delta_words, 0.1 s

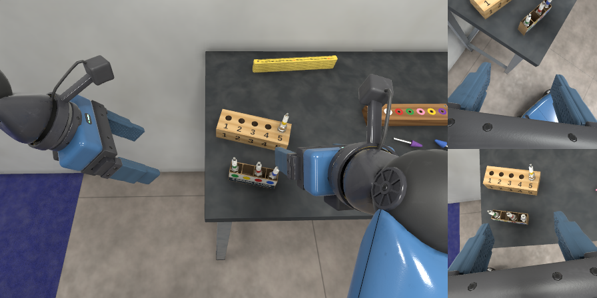R 140 380 203, -8 80 59, 99 3 10, 80. L -121 409 219, 56 81 15, 40 -11 -91, 80. Base. Camera 607, 2 87 49, 100 -3 0

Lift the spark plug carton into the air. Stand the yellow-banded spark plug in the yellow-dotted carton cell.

R left 23 up 1 away 11 tipaway 6 ccw 2 L right 17 down 5 near 15 tipaway 3 cw 7 tipright 5
